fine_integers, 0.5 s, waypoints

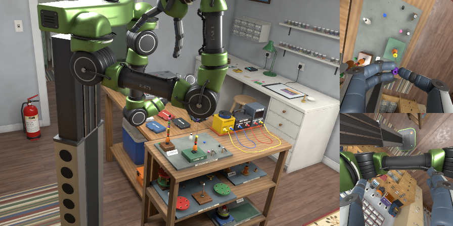R 307 -206 1678, -37 -2 -93, 93 0 -37, 126, tips 0 -75 145, 12 74 147, -12 74 147. L 380 421 1112, 9 5 -99, 87 -49 5, 5, tips 0 12 129, 12 -10 130, -12 -11 130. Base. Camera 586 -1089 1884, -22 87 -44, 96 28 8
30682,-20640,167767,-20249,-20227,4076,12610,0,-7535,14538,1152,7364,14674,-1151,7364,14674,38003,42093,111154,-27075,-15780,-1617,502,0,1169,12912,1151,-959,13037,-1151,-1127,12981,0,0,0

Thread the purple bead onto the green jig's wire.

30669,-20631,167805,-20236,-20247,3936,12610,0,-7486,14559,1151,7362,14674,-1152,7362,14674,38524,42451,110554,-26820,-15595,-1812,212,0,1012,12798,1152,-852,13003,-1152,-952,12906,-5,-16,1
